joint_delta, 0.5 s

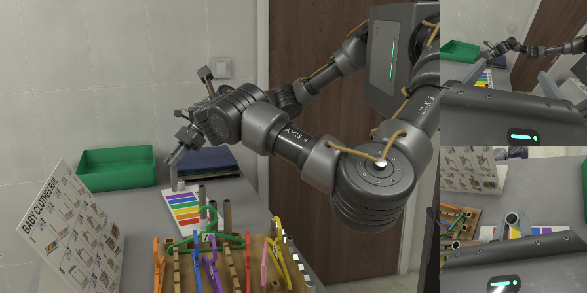R joints 46 23 -37 75 -48 -33 -125, 720 -160 1030, 61 41 -68, 55 -83 0, 21. L joints 47 47 -37 105 -46 33 -113, 522 142 1274, 5 -100 -8, -99 -6 12, 110. Torso joints 915. Base. Camera 442 1081 1472, 9 -95 -30, -100 -9 -3

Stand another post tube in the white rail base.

R505595534430469625446479 B500500500
